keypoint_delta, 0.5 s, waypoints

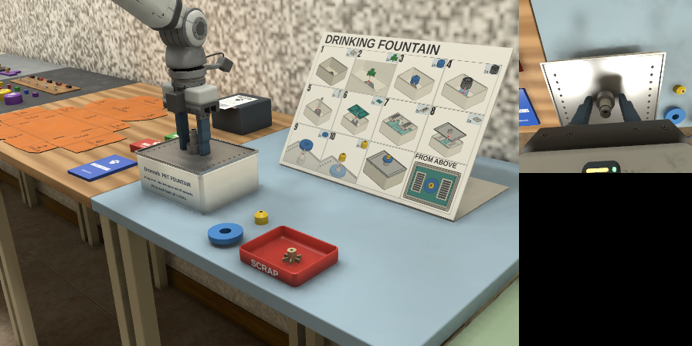R -145 351 1049, -1 100 0, 72 0 -69, 48. Camera 444, -2 37 93, 100 6 0

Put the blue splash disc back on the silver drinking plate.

R502445493
